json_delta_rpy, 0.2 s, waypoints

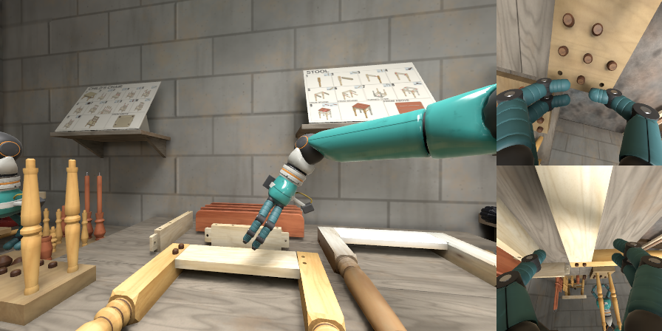R 622 95 798, -4 54 -84, -100 -7 0, 97, tips 0 -58 145, 12 56 147, -12 57 147. L 462 636 759, 7 6 -100, -96 -25 -8, 23, tips 0 21 130, 12 -19 131, -12 -19 131. Base. Head 12 0. Camera 181 19 959, 98 21 -1, 21 -98 0

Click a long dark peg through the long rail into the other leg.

{"right": {"position": {"x": 0.1, "y": -0.1, "z": -0.1}, "grip": 0.78, "thumb": {"thumb_x": 0.0, "thumb_y": -0.4, "thumb_z": -0.1}, "index": {"index_x": 0.0, "index_y": 0.4, "index_z": 0.0}, "middle": {"middle_x": 0.0, "middle_y": 0.4, "middle_z": -0.1}}, "left": {"position": {"x": -0.1, "y": -0.3, "z": -0.3}, "rotation": {"roll": -0.1, "pitch": 0.1, "yaw": -0.1}, "thumb": {"thumb_x": 0.0, "thumb_y": 0.1, "thumb_z": 0.6}, "index": {"index_x": 0.0, "index_y": -0.1, "index_z": -0.1}, "middle": {"middle_x": 0.0, "middle_y": -0.4, "middle_z": 0.0}}}
